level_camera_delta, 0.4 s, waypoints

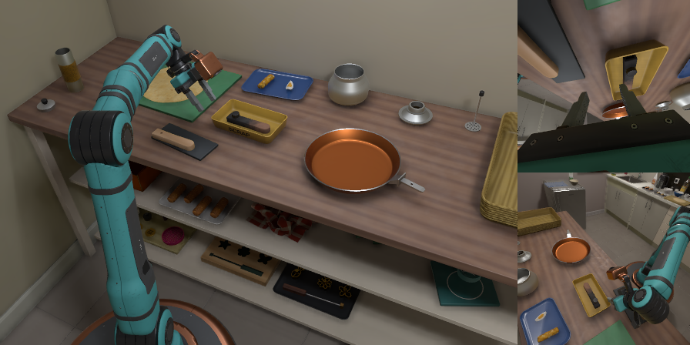R -235 922 1360, 48 83 -29, 52 -1 85, 56. Camera 1034, -5 67 74, 100 7 0

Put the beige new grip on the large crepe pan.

R354515457502501503500
